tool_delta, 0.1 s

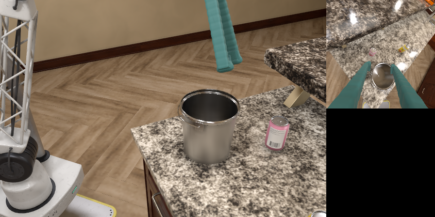R 192 415 834, 24 89 -38, -41 -27 -87, 105. Camera 726, -2 58 82, 100 3 0

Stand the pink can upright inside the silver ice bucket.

R535485537508500499500
